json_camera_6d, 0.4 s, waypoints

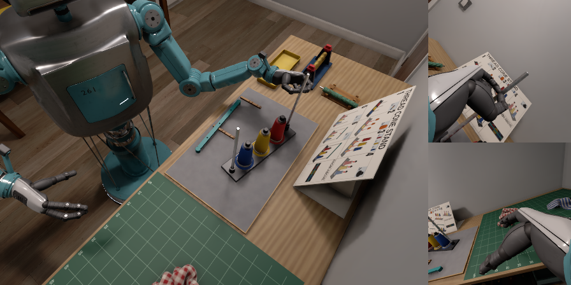R -367 130 689, 75 -8 66, 49 74 -47, 96, tips 15 -12 123, 21 106 124, 4 106 125. L 294 -163 861, 13 78 -62, -99 13 -5, 0, tips 18 -38 106, 19 -55 108, 6 -45 63. Base. Camera 860, 1 -55 -84
{"right": {"position": [-0.367, 0.130, 0.689], "rotation": [0.448, -0.674, -0.588, 0.488, 0.735, -0.471], "gripper": 0.096, "thumb": [0.015, -0.012, 0.123], "index": [0.021, 0.106, 0.124], "middle": [0.004, 0.106, 0.125]}, "left": {"position": [0.294, -0.163, 0.861], "rotation": [-0.043, -0.618, -0.785, -0.990, 0.129, -0.048], "gripper": 0.000, "thumb": [0.018, -0.038, 0.106], "index": [0.019, -0.055, 0.108], "middle": [0.006, -0.045, 0.063]}, "base": [0.000, 0.000, 0.000]}

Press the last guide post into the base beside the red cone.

{"right": {"position": [-0.367, 0.130, 0.689], "rotation": [0.447, -0.674, -0.588, 0.488, 0.735, -0.472], "gripper": 0.096, "thumb": [0.015, -0.012, 0.123], "index": [0.021, 0.106, 0.124], "middle": [0.004, 0.106, 0.125]}, "left": {"position": [0.294, -0.157, 0.870], "rotation": [-0.044, -0.621, -0.783, -0.991, 0.127, -0.045], "gripper": 0.000, "thumb": [0.020, -0.053, 0.096], "index": [0.023, -0.038, 0.096], "middle": [0.006, -0.045, 0.063]}, "base": [0.000, 0.000, 0.000]}
